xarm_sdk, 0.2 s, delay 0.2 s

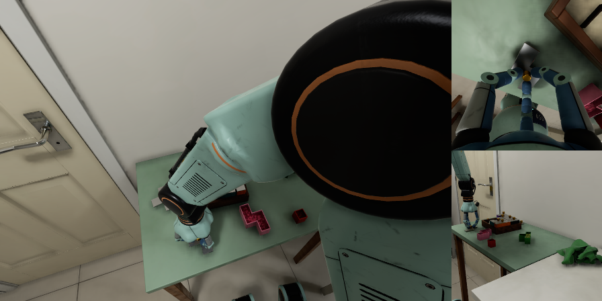R 270 223 27, 0 0 -100, 9 -100 0, 18, tips 0 -16 147, 14 8 147, -16 9 147. Base. Camera 53 193 638, 63 -15 -76, -22 -97 0
arm.set_servo_cartesian([270.1, 222.5, 27.4, 180.0, 0.1, 5.3])
arm.set_gripper_position(110)
arm.move_thumb(0.0, -16.3, 146.6)
arm.move_index(14.3, 8.5, 147.0)
arm.move_middle(-16.1, 9.4, 146.9)
base.move(0.0, 0.0, 0.0)

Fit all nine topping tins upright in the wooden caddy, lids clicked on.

arm.set_servo_cartesian([270.0, 221.6, 28.8, 179.9, 0.2, 5.3])
arm.set_gripper_position(0)
arm.move_thumb(0.0, -12.9, 145.9)
arm.move_index(10.4, 6.3, 146.4)
arm.move_middle(-12.6, 7.0, 146.1)
